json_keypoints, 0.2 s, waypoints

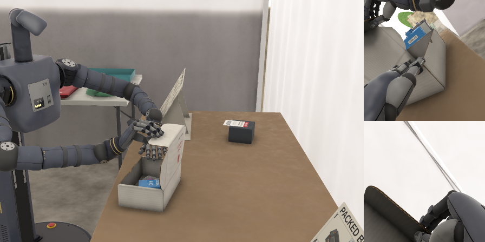R 707 -107 1012, 98 16 -10, 8 13 99, 0, tips 16 40 123, 20 53 125, 4 51 125, -13 49 121, -26 50 108. L 585 69 808, 18 -33 -93, -41 83 -38, 30, tips 56 -104 74, 27 -145 95, 4 -153 102, -18 -145 97, -40 -121 87. Base. Camera 1279 -1286 1516, -36 87 -33, 92 39 1
{"right": {"points": [588.8, -125.5, 1024.0, 706.0, -108.0, 1002.6, 707.5, -105.3, 1022.3], "thumb": [15.9, 39.9, 123.2], "index": [20.1, 52.5, 125.0], "middle": [4.5, 51.2, 124.9], "ring": [-12.6, 49.1, 121.4], "little": [-25.7, 49.7, 108.0]}, "left": {"points": [563.4, 108.9, 919.6, 575.0, 90.2, 799.0, 595.7, 48.5, 817.9], "thumb": [55.7, -103.8, 74.5], "index": [26.7, -145.2, 95.2], "middle": [4.3, -152.9, 102.0], "ring": [-17.6, -145.4, 97.0], "little": [-39.7, -121.4, 87.3]}, "base": [0.0, 0.0, 0.000]}

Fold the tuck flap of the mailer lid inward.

{"right": {"points": [591.7, -125.3, 1012.3, 709.3, -108.2, 993.2, 710.5, -105.6, 1013.0], "thumb": [17.3, 65.7, 110.8], "index": [19.9, 36.5, 117.4], "middle": [4.3, 45.0, 121.2], "ring": [-11.6, 44.5, 119.6], "little": [-26.8, 50.9, 108.6]}, "left": {"points": [565.6, 108.7, 911.5, 573.5, 92.7, 790.3, 594.5, 50.9, 807.4], "thumb": [56.0, -104.2, 74.7], "index": [26.7, -145.2, 95.4], "middle": [4.6, -152.5, 102.6], "ring": [-15.1, -128.0, 113.0], "little": [-40.1, -123.0, 85.3]}}
